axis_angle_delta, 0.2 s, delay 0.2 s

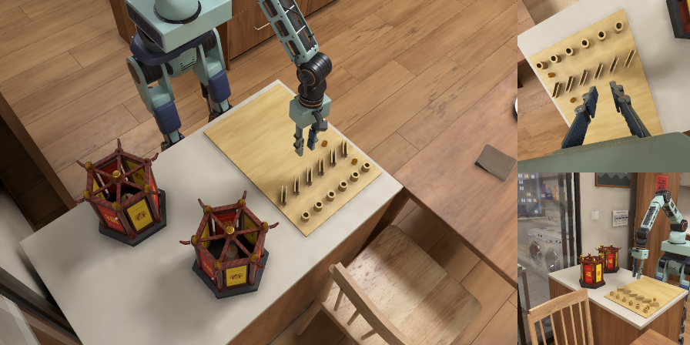R 613 19 155, 11 -3 -99, -15 -99 1, 30. Base. Camera 1043 -599 1190, -37 37 -85, 66 75 4

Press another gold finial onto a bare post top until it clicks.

position: 4.8 8.7 -3.1; rotation: 0.07 -0.47 0.88 2.2; gripper: 3.3
base: 0.0 0.0 0.0
